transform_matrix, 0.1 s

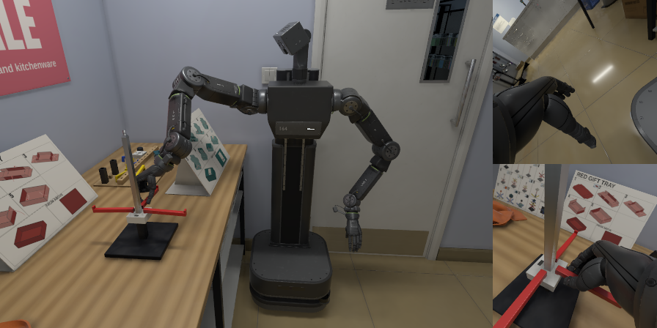R 601 -500 922, 43 0 -90, 4 -100 2, 10, tips 13 26 105, 18 49 107, 4 49 105, -8 34 55, -18 33 50. L 171 269 468, 0 0 -100, -100 0 0, 81, tips 13 10 103, 18 -89 104, 3 -90 105, -11 -90 102, -24 -88 86. Base. Camera 1370 -94 1386, -91 -10 -39, -10 99 -2
right matrix: 0.903 0.041 0.427 0.601 0.045 -0.999 -0.001 -0.500 0.427 0.020 -0.904 0.922; gripper: 0.010; thumb: 0.013 0.026 0.105; index: 0.018 0.049 0.107; middle: 0.004 0.049 0.105; ring: -0.008 0.034 0.055; little: -0.018 0.033 0.050
left matrix: 0.000 -1.000 -0.002 0.171 -1.000 0.000 -0.001 0.269 0.001 0.002 -1.000 0.468; gripper: 0.081; thumb: 0.013 0.010 0.103; index: 0.018 -0.089 0.104; middle: 0.003 -0.090 0.105; ring: -0.011 -0.090 0.102; little: -0.024 -0.088 0.086
base: 0.000 0.000 0.000

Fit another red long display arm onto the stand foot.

right gripper: 0.012; thumb: 0.013 0.025 0.105; index: 0.018 0.051 0.107; middle: 0.005 0.051 0.104; ring: -0.008 0.034 0.056; little: -0.018 0.033 0.051
left matrix: 0.000 -1.000 -0.002 0.171 -1.000 0.000 0.000 0.269 0.000 0.002 -1.000 0.468
